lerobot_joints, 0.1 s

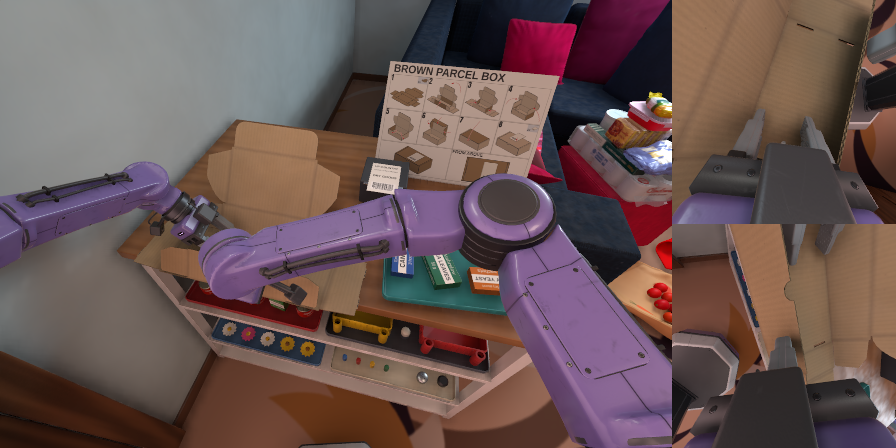R joints 99 -3 76 92 -81 -92 54, 457 129 854, 45 3 -89, 86 -30 42, 0. L joints 106 42 47 71 -5 -74 -77, 574 225 821, -9 -58 -81, -99 15 0, 53. Torso joints 664. Base. Head -2 48. Camera 125 -5 1379, 67 -3 -74, -4 -100 0
{"right_j1.pos": 99.0, "right_j2.pos": -3.0, "right_j3.pos": 76.2, "right_j4.pos": 92.3, "right_j5.pos": -81.3, "right_j6.pos": -91.7, "right_j7.pos": 53.8, "right_grip.pos": 0, "left_j1.pos": 105.7, "left_j2.pos": 41.8, "left_j3.pos": 46.7, "left_j4.pos": 71.3, "left_j5.pos": -4.9, "left_j6.pos": -74.4, "left_j7.pos": -77.3, "left_grip.pos": 56, "t1.pos": 664.5, "forward.pos": 0.0, "left.pos": 0.0, "turn_left.pos": 0.0, "pan.pos": -2.5, "tilt.pos": 48.2}

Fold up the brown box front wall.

{"right_j1.pos": 97.7, "right_j2.pos": -2.9, "right_j3.pos": 78.2, "right_j4.pos": 89.2, "right_j5.pos": -77.2, "right_j6.pos": -93.0, "right_j7.pos": 50.0, "right_grip.pos": 0, "left_j1.pos": 104.3, "left_j2.pos": 41.5, "left_j3.pos": 46.5, "left_j4.pos": 70.7, "left_j5.pos": -5.5, "left_j6.pos": -73.5, "left_j7.pos": -78.3, "left_grip.pos": 56, "t1.pos": 666.7, "forward.pos": 0.0, "left.pos": 0.0, "turn_left.pos": 0.0, "pan.pos": -2.6, "tilt.pos": 48.1}
